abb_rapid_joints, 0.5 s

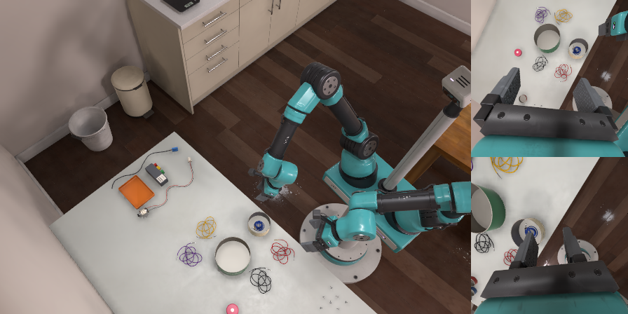R joints 4 21 119 110 -31 95, 517 -296 153, 38 -22 -90, -67 -74 -10, 45. L joints -34 16 116 -20 17 158, 554 -1 364, 48 -48 -73, -85 -45 -27, 94. Camera 991 149 1525, -31 -41 -86, -80 60 0
T_ROB_R: MoveAbsJ [3.7,21.0,119.0,109.9,-31.4,95.0], vmax, fine, tool0;
T_ROB_R: g_MoveTo 45.5;
T_ROB_L: MoveAbsJ [-33.5,16.4,116.3,-20.4,17.4,157.8], vmax, fine, tool0;
T_ROB_L: g_MoveTo 94.0;

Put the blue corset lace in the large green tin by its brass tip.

T_ROB_R: MoveAbsJ [-6.2,34.4,113.1,101.8,-41.3,113.9], vmax, fine, tool0;
T_ROB_L: MoveAbsJ [-33.6,16.4,116.2,-20.2,17.4,157.6], vmax, fine, tool0;
